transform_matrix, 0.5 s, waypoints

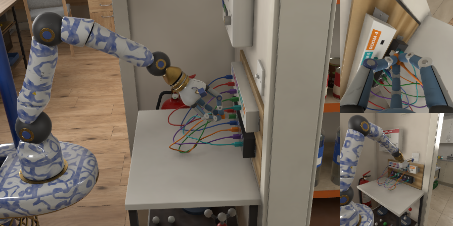R 650 14 1084, 71 -2 -70, -70 1 -71, 7, tips 0 -6 144, 12 7 146, -12 7 146. Base. Camera 553 -1216 1763, -4 88 -48, 100 1 -6
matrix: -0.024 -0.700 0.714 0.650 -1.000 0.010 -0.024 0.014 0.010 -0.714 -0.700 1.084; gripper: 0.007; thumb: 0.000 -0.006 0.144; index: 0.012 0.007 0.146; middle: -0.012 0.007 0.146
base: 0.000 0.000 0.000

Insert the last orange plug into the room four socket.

matrix: 0.015 -0.695 0.719 0.675 -1.000 -0.011 0.010 0.013 0.001 -0.719 -0.695 1.077; gripper: 0.000; index: 0.000 0.004 0.140; middle: 0.000 0.004 0.140
